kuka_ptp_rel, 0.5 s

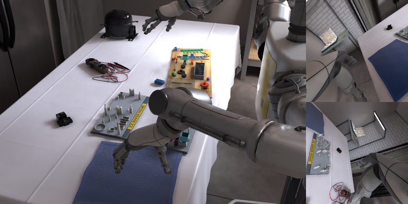R joints 18 127 -41 131 0 -9 78, 530 -430 315, 48 -28 -83, 74 63 21, 104, tips 9 -10 133, 26 112 135, 7 113 135, -11 43 72. L joints 67 110 -62 131 -100 55 -131, 453 358 256, 0 0 -100, -100 0 0, 104, tips 9 10 133, 25 -112 135, 6 -113 135, -11 -113 131. Torso joints 661. Base. Camera 327 1006 875, 13 -83 -54, -99 -15 -1

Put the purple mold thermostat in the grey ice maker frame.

R: PTP_REL {A1 -20.24, A2 -13.26, A3 23.77, A4 2.47, A5 29.70, A6 -24.12, A7 -42.80}
L: PTP_REL {A1 -0.12, A2 -0.03, A3 -0.09, A4 0.10, A5 -0.27, A6 -0.13, A7 0.20}
SET_torso({t1 1.5})
